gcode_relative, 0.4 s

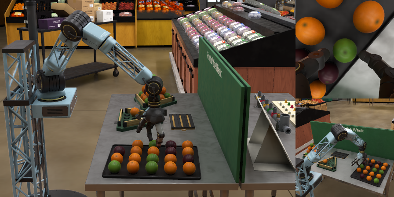R 618 -397 60, 0 0 -100, -39 92 0, 60, tips 0 -43 176, 30 124 157, 0 40 178, -30 125 157. Base. Camera 487 -2325 845, 5 96 -28, 100 -5 -1

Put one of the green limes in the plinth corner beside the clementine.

G91 G1 X-0.1 Y-0.3 Z-13.1 A0.0 B0.0 C0.0 S38.3
M100 (thumb) 0.0 6.9 0.1
M100 (middle) 0.0 -2.3 0.1
